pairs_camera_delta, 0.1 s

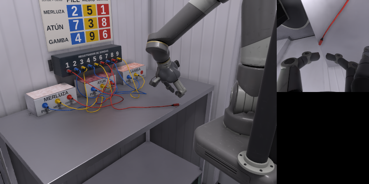R 176 4 1033, 36 70 62, -53 -40 75, 16, tips 0 -21 158, 30 125 157, 0 19 160, -30 125 157. Base. Camera 475, -2 -92 -39

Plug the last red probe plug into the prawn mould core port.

position x=-1 y=+15 z=+5 rotation rx=+0.1 ry=+0.1 rz=+0.0 grip=-1 thumb thumb_x=+0 thumb_y=+0 thumb_z=+0 index index_x=+0 index_y=+0 index_z=+0 middle middle_x=+0 middle_y=+0 middle_z=+0 ring ring_x=+0 ring_y=+0 ring_z=+0 | base forward=+0 left=+0 turn_left=+0.0
